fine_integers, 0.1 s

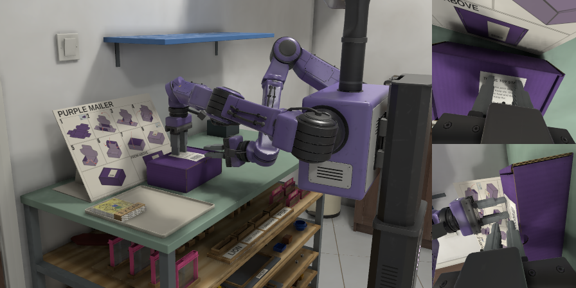R 504 -29 107, 99 -2 -14, -14 0 -99, 13. L 624 -29 93, 0 0 -100, -2 -100 0, 34. Base. Camera -230 1247 536, 47 -84 -27, -87 -49 0
50449,-2882,10691,-13019,13260,-11549,1336,62405,-2890,9282,31407,-274,58,3359,0,0,0

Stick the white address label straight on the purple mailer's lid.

50433,-6109,12503,-13146,13462,-11371,1336,61173,-2902,10364,31409,-280,-3,3363,9,2,1
